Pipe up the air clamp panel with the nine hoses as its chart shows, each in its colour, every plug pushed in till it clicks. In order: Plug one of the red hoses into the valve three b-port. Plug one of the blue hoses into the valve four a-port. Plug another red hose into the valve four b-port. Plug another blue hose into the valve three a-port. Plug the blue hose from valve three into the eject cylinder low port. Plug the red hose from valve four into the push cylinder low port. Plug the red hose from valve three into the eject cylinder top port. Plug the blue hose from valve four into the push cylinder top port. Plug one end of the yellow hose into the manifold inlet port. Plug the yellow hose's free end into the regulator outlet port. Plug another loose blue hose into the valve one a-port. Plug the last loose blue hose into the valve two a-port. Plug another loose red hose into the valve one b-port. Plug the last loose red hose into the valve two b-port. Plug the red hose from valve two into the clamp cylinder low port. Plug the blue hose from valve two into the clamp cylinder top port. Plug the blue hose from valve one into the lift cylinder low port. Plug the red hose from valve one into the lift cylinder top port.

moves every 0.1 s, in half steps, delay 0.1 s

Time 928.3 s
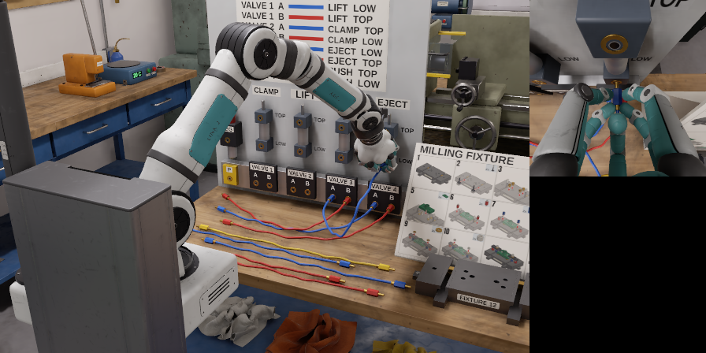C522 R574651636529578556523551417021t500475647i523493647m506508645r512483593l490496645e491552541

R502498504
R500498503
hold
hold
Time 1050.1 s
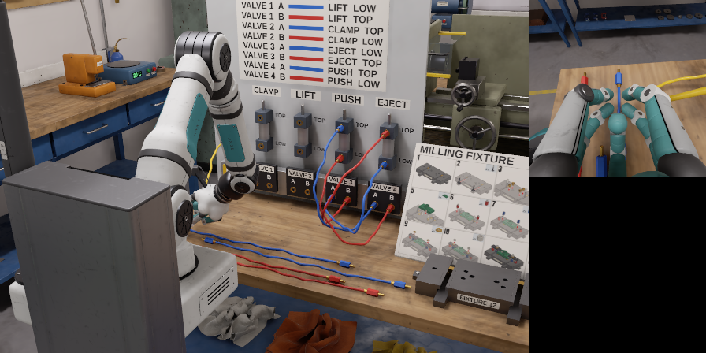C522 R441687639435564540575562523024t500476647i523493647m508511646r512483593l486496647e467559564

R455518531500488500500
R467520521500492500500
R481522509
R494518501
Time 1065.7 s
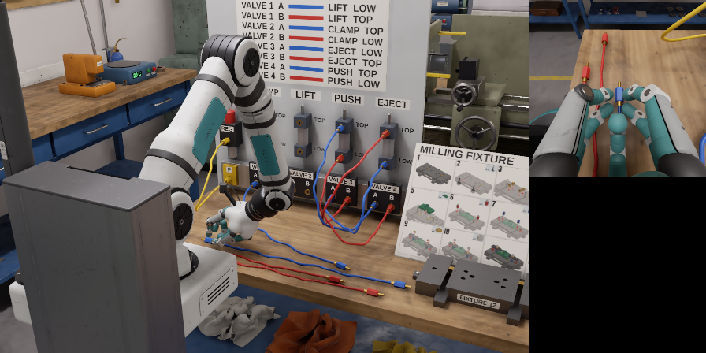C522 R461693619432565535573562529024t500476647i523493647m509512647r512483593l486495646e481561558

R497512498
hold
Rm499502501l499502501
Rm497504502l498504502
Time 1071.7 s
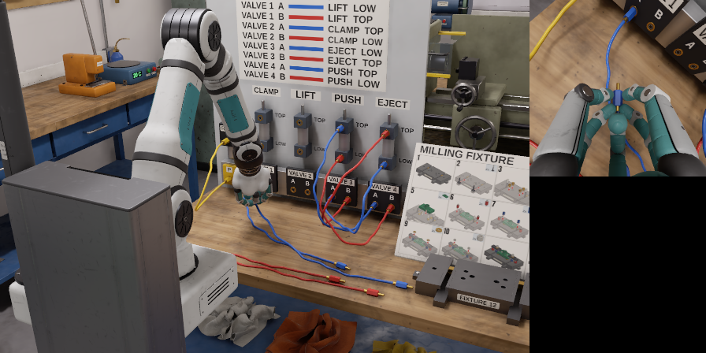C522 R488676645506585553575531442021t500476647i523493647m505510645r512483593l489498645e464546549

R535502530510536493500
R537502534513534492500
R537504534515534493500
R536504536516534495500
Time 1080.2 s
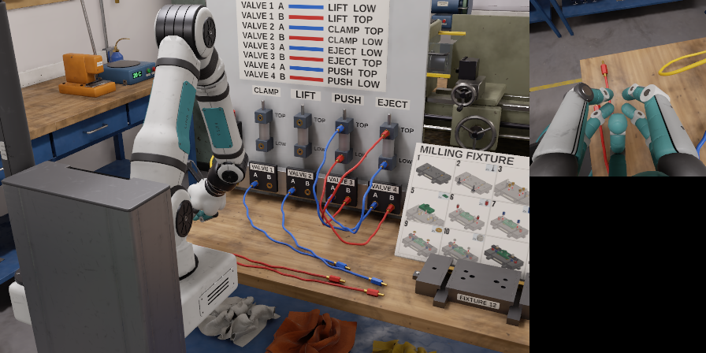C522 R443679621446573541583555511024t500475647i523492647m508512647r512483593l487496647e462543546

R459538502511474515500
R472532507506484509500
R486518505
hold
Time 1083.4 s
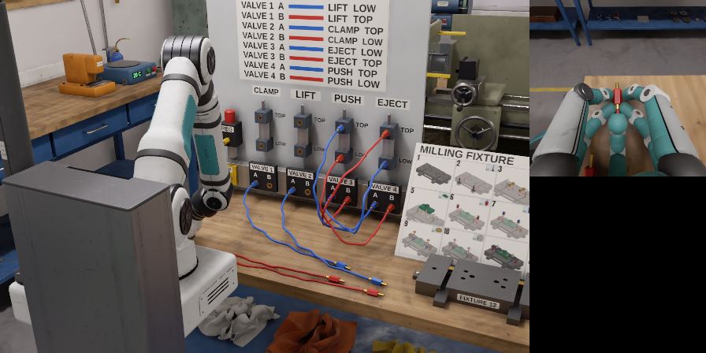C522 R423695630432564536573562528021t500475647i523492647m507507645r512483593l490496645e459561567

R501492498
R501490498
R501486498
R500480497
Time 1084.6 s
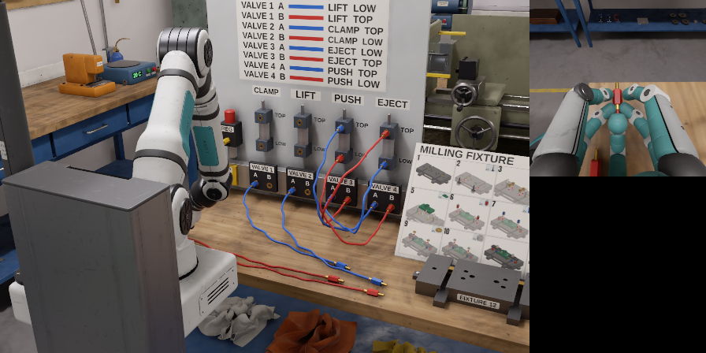C522 R423688630432564536573562528021t500475647i523492647m507508645r512483593l490497645e458556563

R541486478497510500500
R566478471492520497500
R580476469488528493500
R582474476486532492500
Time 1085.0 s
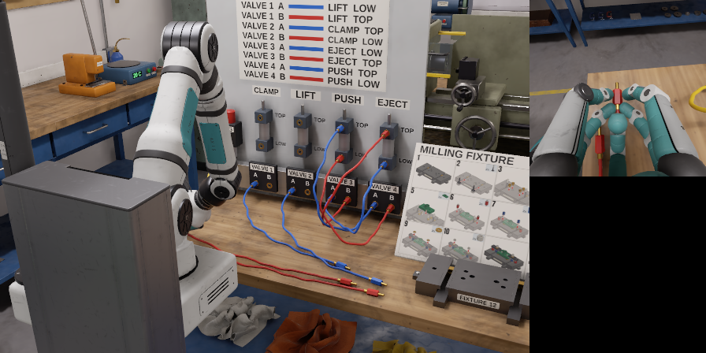C522 R433685626437567540577562517021t500475647i523492647m507508645r512483593l490497645e461553559

R576476484484532491500
R571478495484532488500
R566480501485532487500
R561482508487534488500
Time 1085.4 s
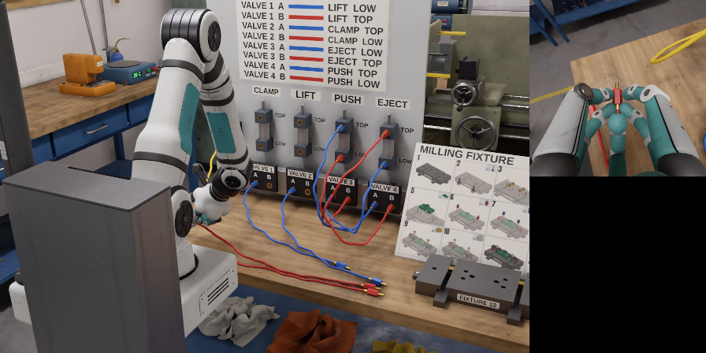C522 R450681624452575545582557492021t500475647i523492647m507508645r512483593l490497645e464546549

R557484514488534486500
R553486519489534487500
R549488524492534487500
R548488530492536487500
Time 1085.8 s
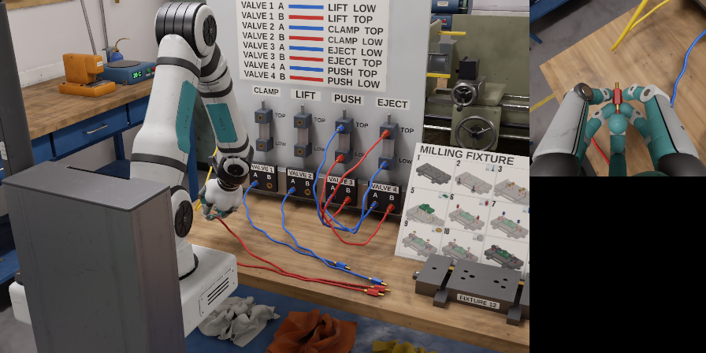C522 R462679627471583548581548467021t500475647i523492647m507508645r512483593l490497645e462542543

R544490532495536486500
R541492535498536489500
R539494538501536488500
R536494542503536490500
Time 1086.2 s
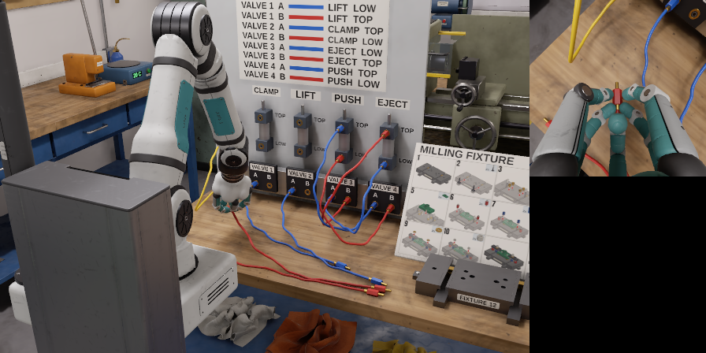C522 R472677635491586550573540445021t500475647i523492647m507508645r512483593l490497645e460542544

R534494545505536489500
R533498549507536490500
R531500552509536491500
R529500558511536491500
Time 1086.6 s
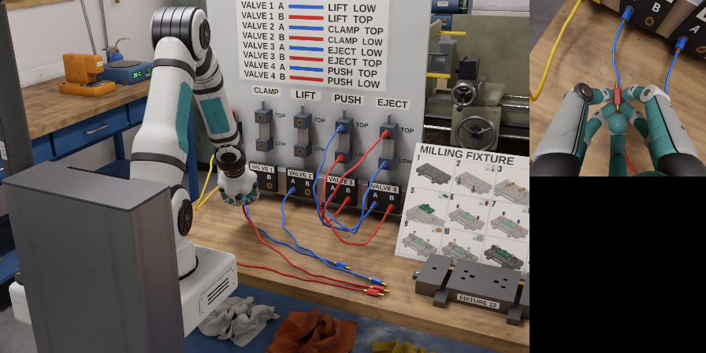C522 R480677646511584553559538429021t500475647i523492647m507508645r512483593l490497645e459545549

R530502561513536492500
R526506566518534493500
R525508571519532494500
R521512573519528494500
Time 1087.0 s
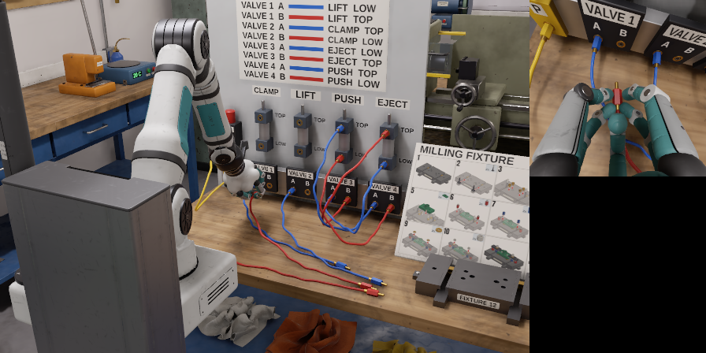C522 R486679660530577556541543420021t500475647i523492647m507508645r512483593l490497645e457551558

R519514569518522496500
R513512554515512496500
R510508537
R506504519504502498500
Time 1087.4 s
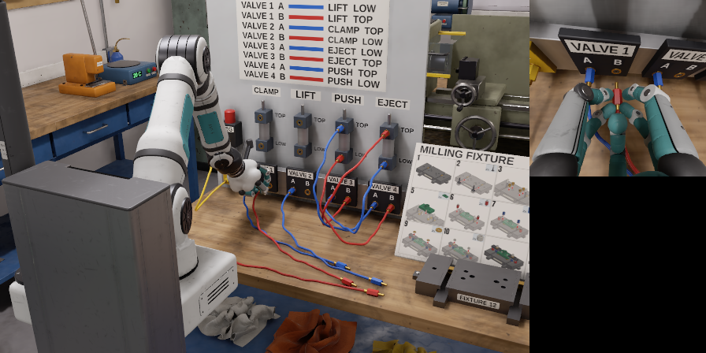C522 R490681673539570560532551420021t500475647i523492647m507508645r512483593l490497645e456561567

R505500506
hold
hold
hold
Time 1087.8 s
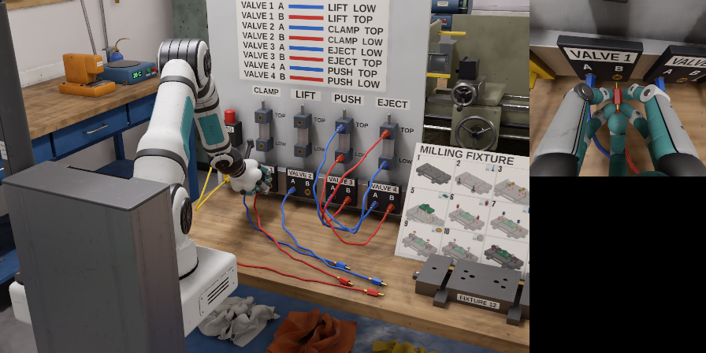C522 R491682675540569560531552420021t500475647i523492647m507508645r512483593l490497645e456563569

hold
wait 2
R501498496
hold
R500498497
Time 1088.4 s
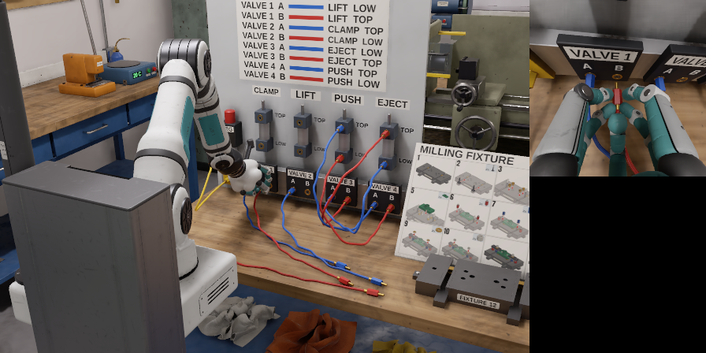C522 R491682675540569560531551420021t500475647i523492647m507508645r512483593l490497645e456563569

hold
R501498498
R506498505
R512500511
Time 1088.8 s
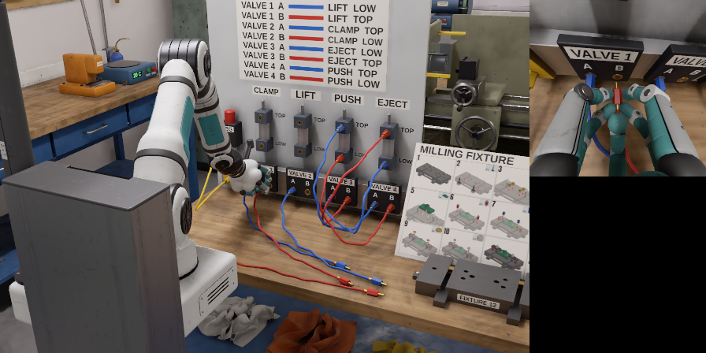C522 R491682675540569560531551420021t500475647i523492647m507508645r512483593l490497645e456563569

R510502510
R506502505
R503502500
R503502500
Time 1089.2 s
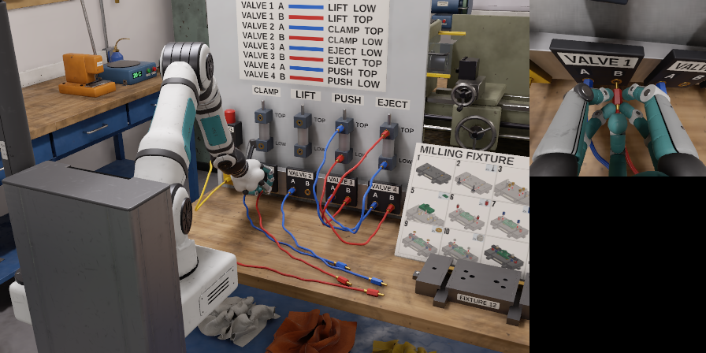C522 R492683678540569560531551420021t500475647i523492647m507508645r512483593l490497645e457565570

R502500501
R502498501
R500496503
R502496504
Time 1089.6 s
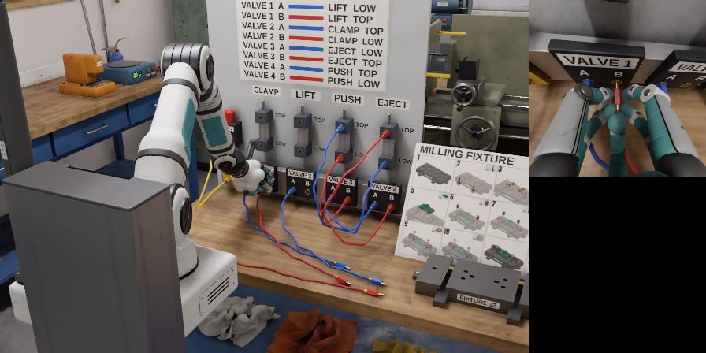C522 R493683678540569560531551420021t500475647i523492647m507508645r512483593l490497645e457566571

hold
hold
hold
hold
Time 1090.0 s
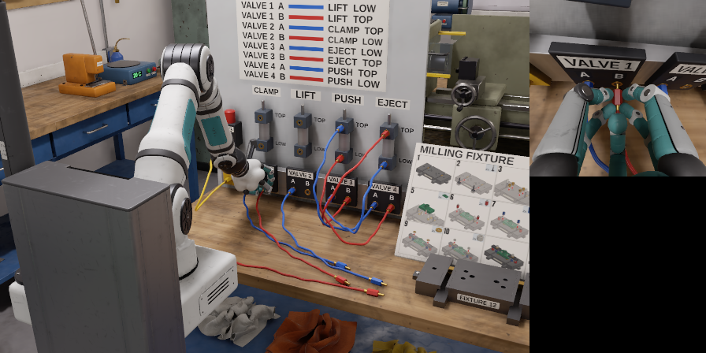C522 R493683679540569560531551420021t500475647i523492647m506508645r512483593l490497645e457566571

R504494505
R506492512
R508492513
R508490516
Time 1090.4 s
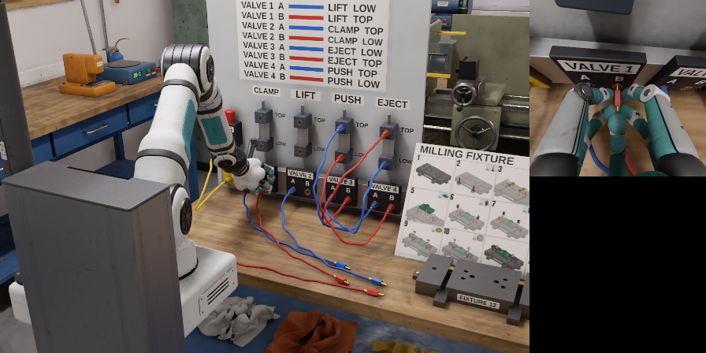C522 R493683680540569560531551420022t500475647i523492647m505510645r512483593l489499645e458566571

R509490514
R509490514
R509492514m494487492l513500493
R509492514
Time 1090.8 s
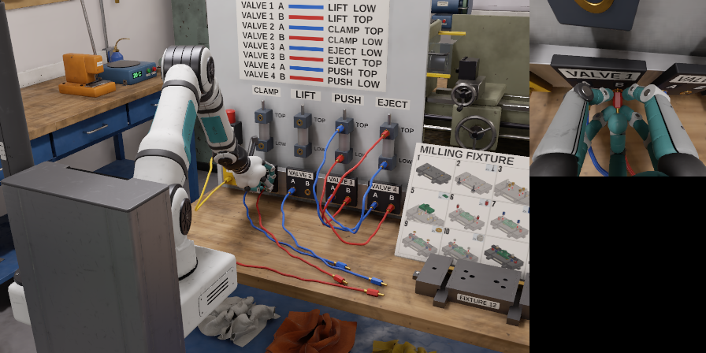C522 R494682681540570560531551420023t500475647i523492647m503513646r512483593l487502645e458567572

Rm494487493l513501494
hold
hold
R501498498
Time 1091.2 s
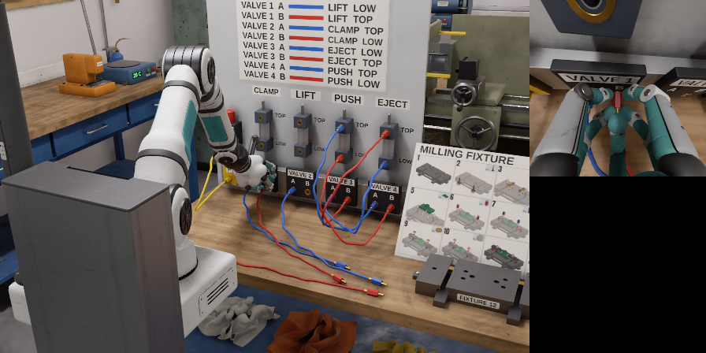C522 R494681682540570560531551420023t500475647i523492647m503513646r512483593l487502645e458567572

R499504492
R498506489
R497502488
R497500490
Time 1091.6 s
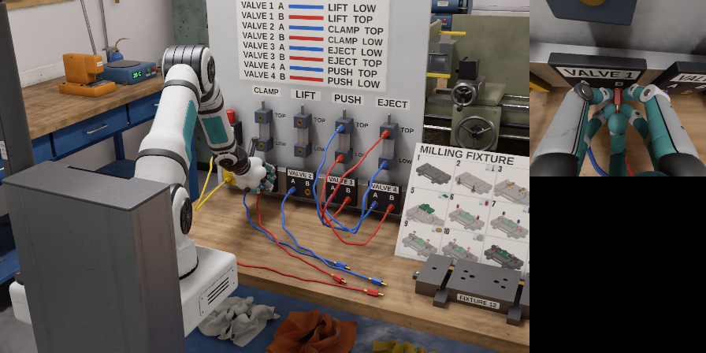C522 R494683681540569560531551420021t500475647i523492647m506508646r512483593l490497645e458567572

hold
Rm490493493l509507494
hold
Rm503504500l495498500
Rm505507500l492497500
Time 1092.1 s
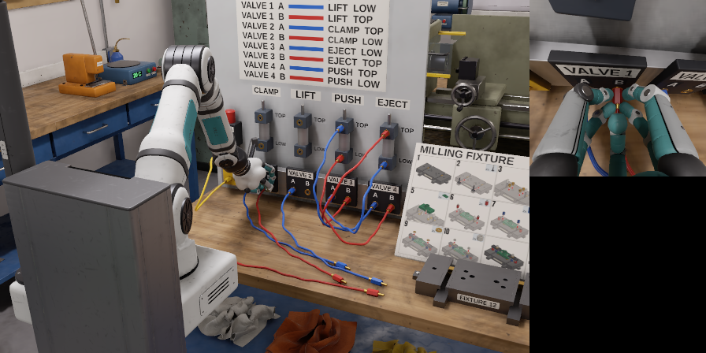C522 R493683681540569560531552420021t500475647i523492647m507507646r512483593l490496645e458567572

hold
hold
Rm499500501l500501501
Rl503502501
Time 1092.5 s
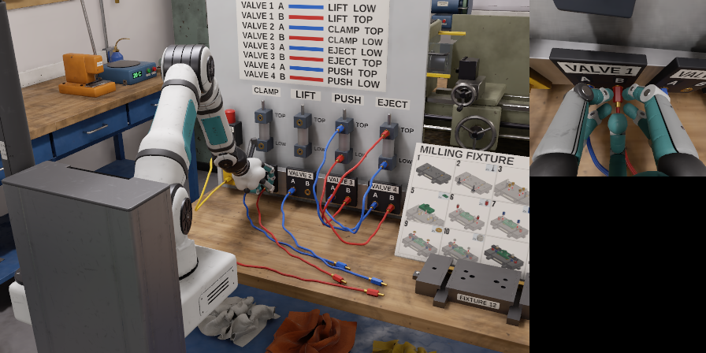C522 R493683680540569560531551420026t500475647i523492647m511513646r512483593l483493645e458567571

hold
Rm498498500
Rm499499500
hold
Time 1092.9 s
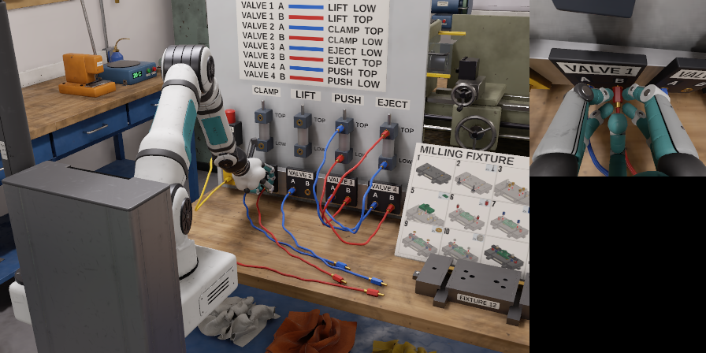C522 R493683680540569560531551420024t500475647i523492647m509512646r512483593l486495646e458567571

hold
R498490493
R494480488
R488466479
R482458470499498502500
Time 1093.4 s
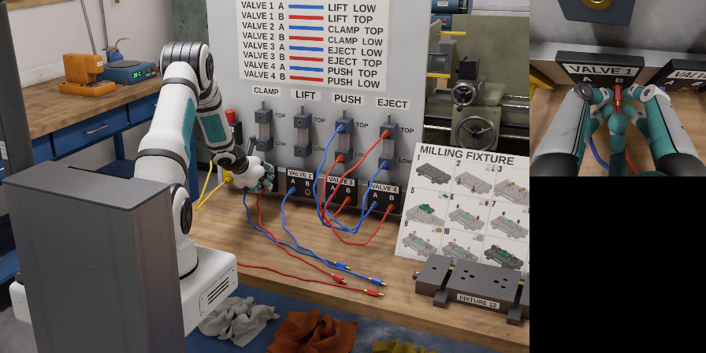C522 R492680679540569560531552420024t500475647i523492647m509512646r512483593l486495646e457565570

R477454456494486501500
R474460444488472499500
R472470433484462498500
R469480428481454499500
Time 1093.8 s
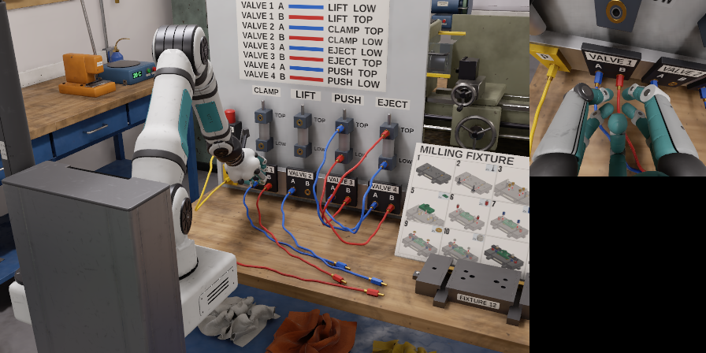C522 R487672670532572561543547423024t500475647i523492647m509512646r512483593l486495646e456555562

R467488424480450500500
R466494421482450501500
R466500418486450502500
R465504415488448503500
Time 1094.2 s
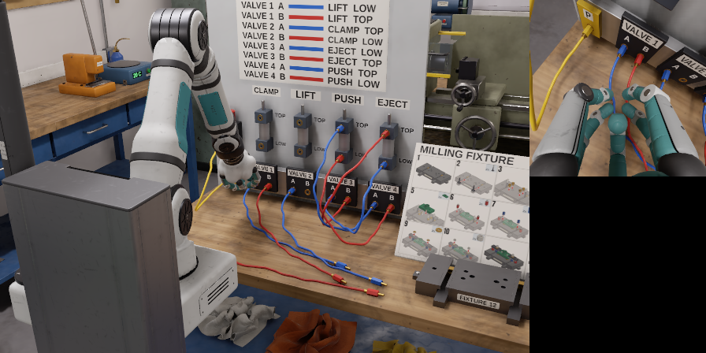C522 R479669654511580559568537437024t500475647i523492647m509512646r512483593l486495646e457545550

R465508415492448504500
R465510415494446505500
R465512415497446508500
R464514414497448510500
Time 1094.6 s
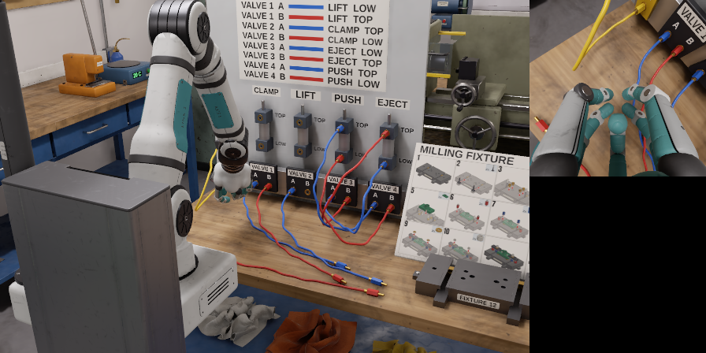C522 R470671637487583554586536465024t500475647i523492647m509511646r512483593l486495646e459540541

R462518413501448513500
R464522414504448515500
R465528415507450520500
R467534416509454524500
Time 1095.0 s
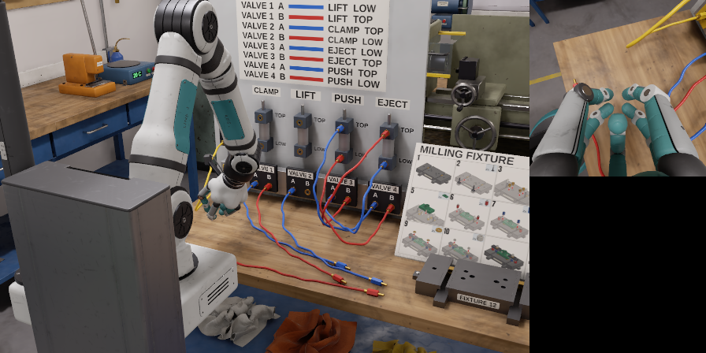C522 R462675619461580546589545499024t500475647i523492647m509511646r512483593l486495646e463540538

R470540426511460525500
R476542438511466525500
R483540458505478521500
R491534476499488514500
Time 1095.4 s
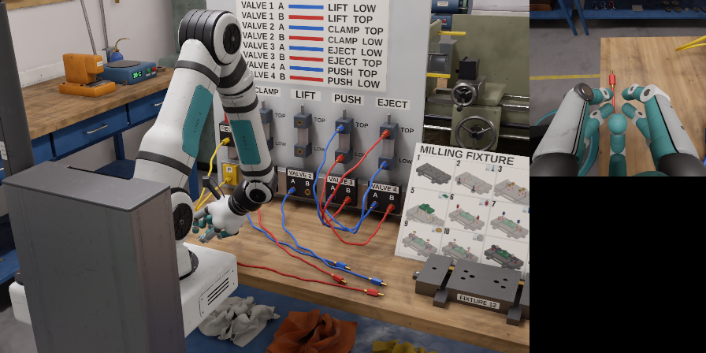C522 R455683604436567538577558526024t500475647i523492647m509511646r512483593l486495646e473546545

R497520488500496507500
hold
hold
hold
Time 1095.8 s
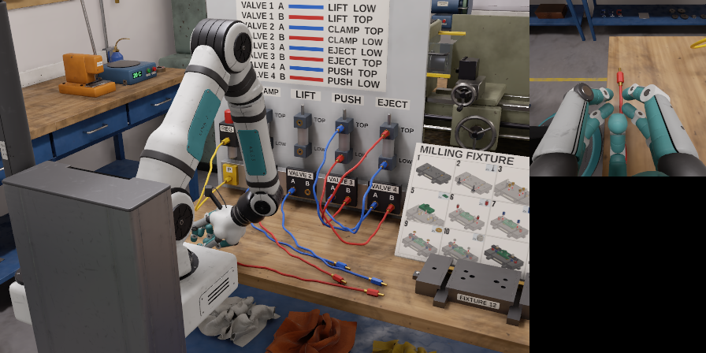C522 R454687602432564536573562528024t500475647i523492647m509511646r512483593l486495646e478551549

R481508513500498500500
R459516525
R449520532500498500500
R453520530500498500500
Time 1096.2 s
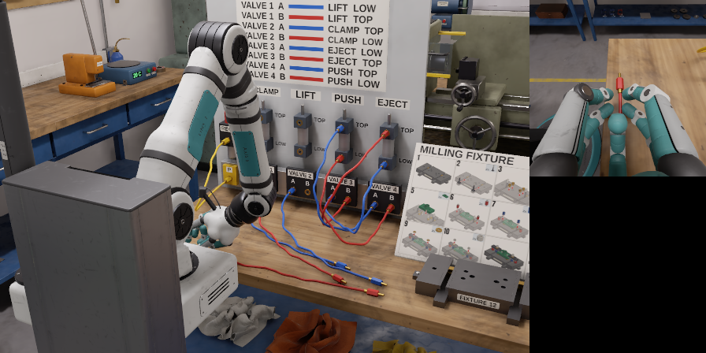C522 R449689606432564535573562529024t500475647i523492647m509511646r512483593l486495646e476553553

R466522520
R481522509
R492516501
R498510499
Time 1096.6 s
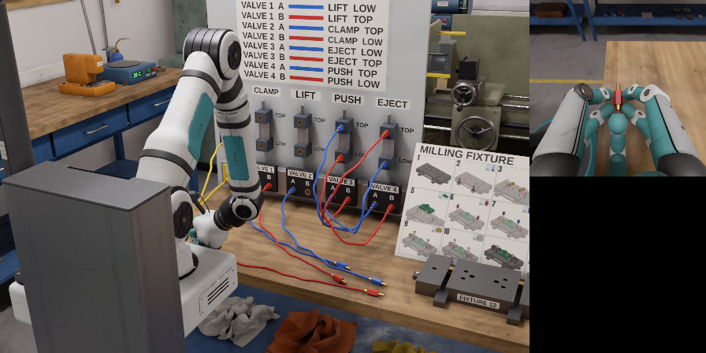C522 R442694610431564534573562529024t500475647i523492647m509511646r512483593l486495646e473557559

R501506498
Rm499501501l500501501
R500500497m498503502l499503502
Rm497505502l498505502
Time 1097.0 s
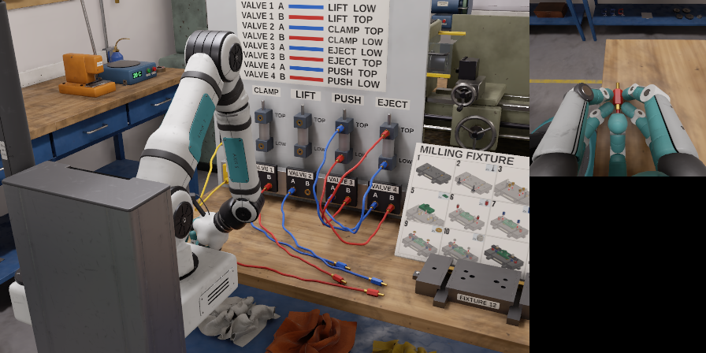C522 R442695610431564534573562529023t500475647i523492647m509509646r512483593l488494646e473558560

Rm496507502l496507502
Rm491496498l508508497
Rm487489490l515509490
Rl513508490
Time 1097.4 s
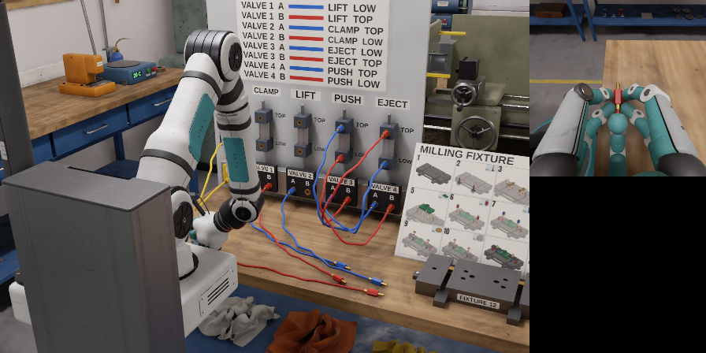C522 R442695610431564534573562529022t500475647i523492647m507509647r512483593l490496647e473558560

Rm489492491l510508492
Rm489494493l509508493
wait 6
R500498497
R500496497
hold
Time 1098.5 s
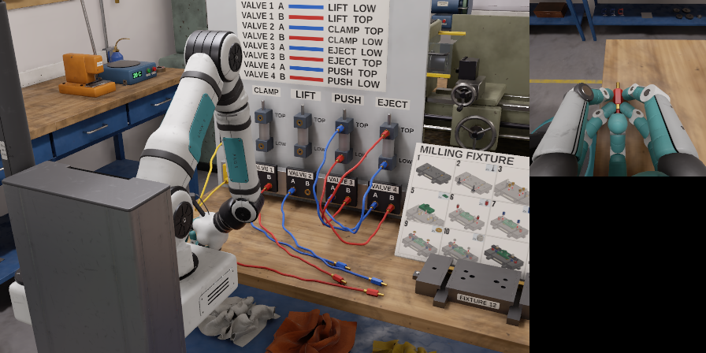C522 R442695610431564534573562529021t500475647i523492647m507508646r512483593l491496646e473558560

R502494497
R502490497
R501484498
R500480497
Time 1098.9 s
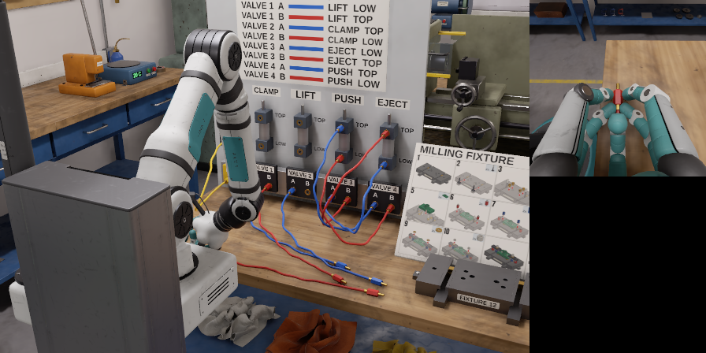C522 R442694610431564534573562529022t500475647i523492647m506509646r512483593l490497646e473557559

R500472497
R501470498
R501480498
hold
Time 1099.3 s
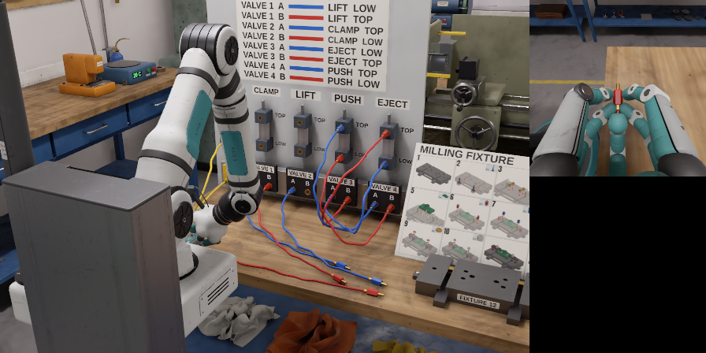C522 R442689610431564534573562529022t500475647i523492647m506509646r512483593l490497646e471553556

R500498497
hold
hold
R507484500501504498500
R516472505501512498500
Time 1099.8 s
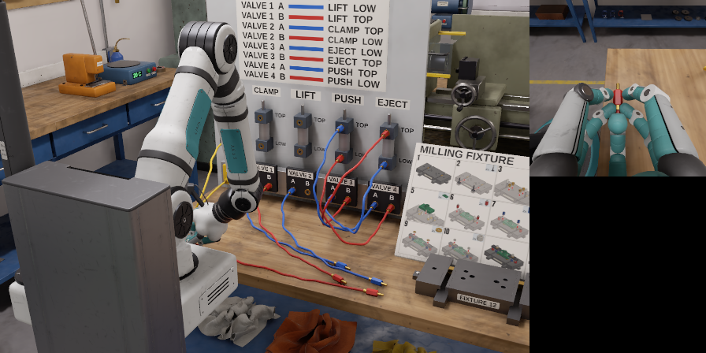C522 R442688610432564534573562529022t500475647i523492647m506509646r512483593l490497646e471553555

R529468511500522497500
R538472516498530499500
R545476520497536498500
R548480523496536499500
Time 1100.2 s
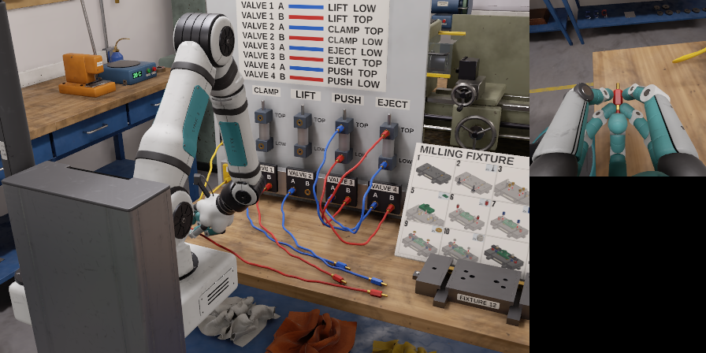C522 R449682614440566545578561515022t500475647i523492647m506509646r512483593l490497646e470548550

R551482525497536500500
R554484525497536500500
R554486525496536502500
R554488527496536502500
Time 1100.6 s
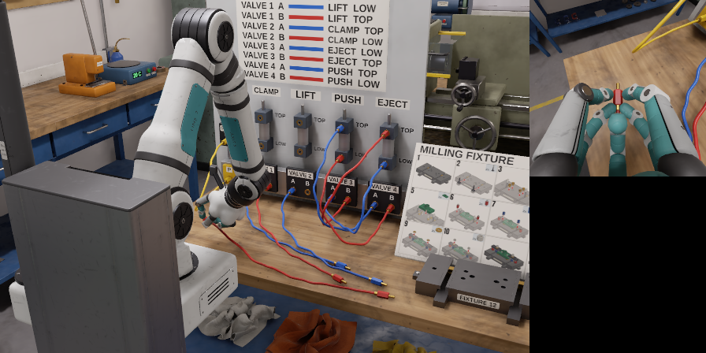C522 R460679620453567557578561492022t500475647i523492647m506509646r512483593l490497646e470545545

R556490529498536503500
R558490530498536503500
R559490531498536503500
R559490531498534503500
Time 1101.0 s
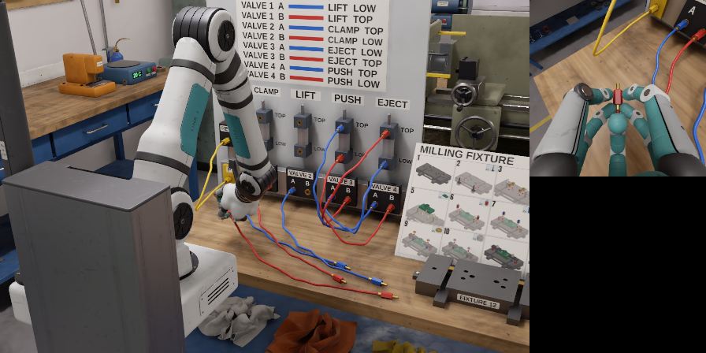C522 R472677627468568566572563470022t500475647i523492647m506509646r512483593l490497646e471545544

R559494531498534506500
R561496535498536506500
R561496535500536507500
R561494535500536507500
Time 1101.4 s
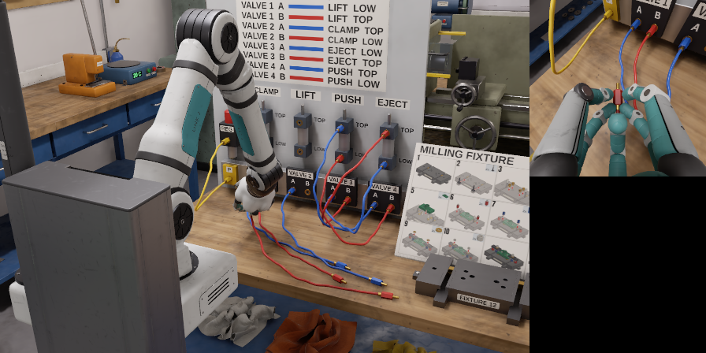C522 R486677635482568571559565452022t500475647i523492647m506509646r512483593l490498646e472546545

R564498534500536507500
R563500536501534508500
R563500536500534510500
R562502538502534511500
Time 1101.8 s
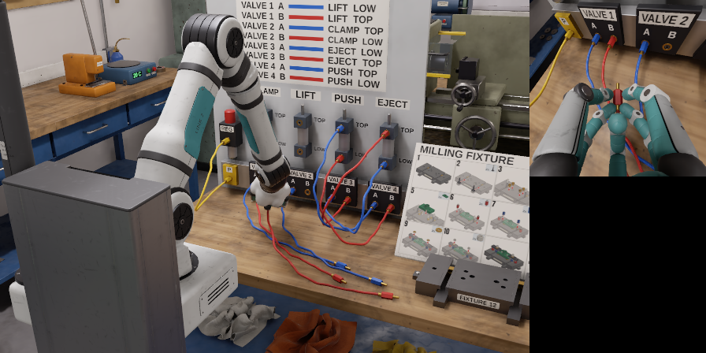C522 R499677643496567574540569440022t500475647i523492647m506509646r512483593l490498646e474548548

R562504540502534511500
R561508542502534511500
R555512540503532510500
R547514537503526510500
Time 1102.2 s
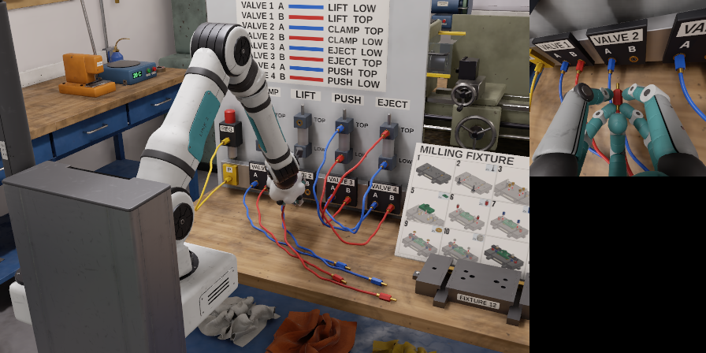C522 R513679652509567574518572433022t500475647i523492647m506509646r512483593l490498646e477553553

R535514530502516507500
R522512524503508502500
R512508514
hold
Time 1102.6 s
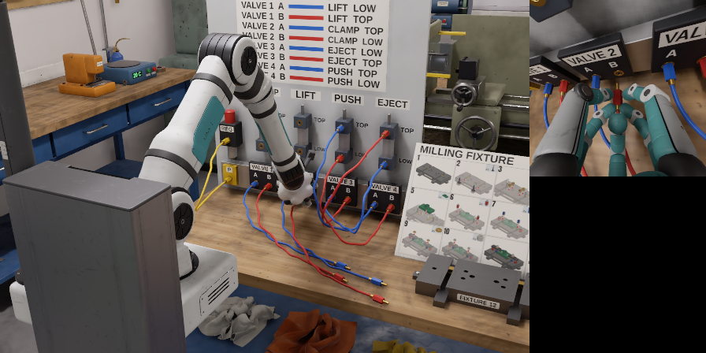C522 R519682659514566574508573433022t500475647i523492647m506509646r512483593l490498646e480559558

R503496500
R501496498500502500500
hold
hold
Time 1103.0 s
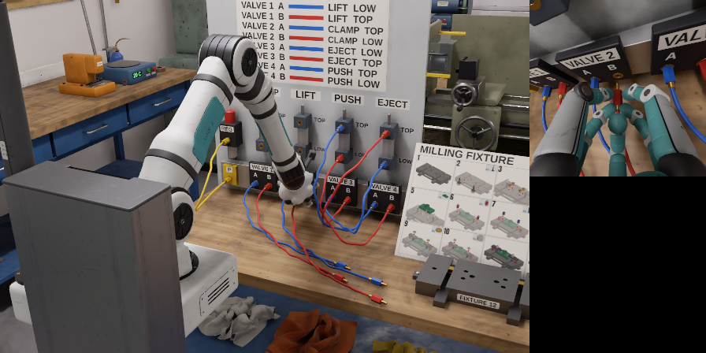C522 R520682659514566574507573433022t500475647i523492647m506509646r512483593l490498646e480560558

hold
hold
R508494506
R515492516
